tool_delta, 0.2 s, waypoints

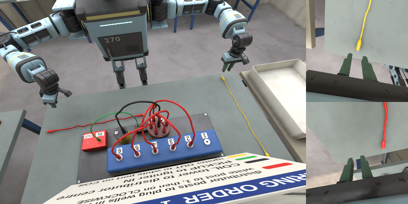R -576 651 418, -39 92 -6, 15 0 -99, 19. L 448 688 676, 0 100 0, -99 0 -16, 26. Base. Camera 765, -4 84 54, 100 4 0

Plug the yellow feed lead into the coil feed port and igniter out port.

L503500511500500500500 B500500500
